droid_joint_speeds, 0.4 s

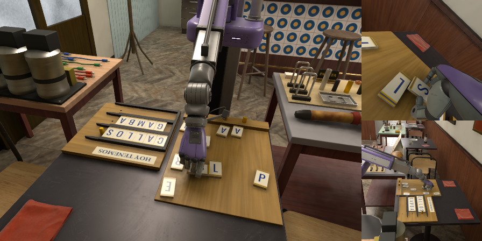R joints -5 69 134 7 -32 -11, 727 86 18, 0 1 -100, 98 18 0, 14, tips 17 24 104, 17 74 105, 6 33 76, -8 29 69, -17 31 61. Torso joints 683. Base. Camera 1223 161 545, -80 -21 -57, -28 96 3

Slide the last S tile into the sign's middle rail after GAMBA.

[0.11, 0.09, -0.080, -0.43, -0.07, 0.67, 0.89, 0.000, 0.000, 0.000, 0.000, 0.000, 0.000, 0.000, 0.000, 0.000, 0.000, 0.000, 0.000, 0.000, 0.000, 0.000, 0.000, 0.000, 0.000, 0.000]
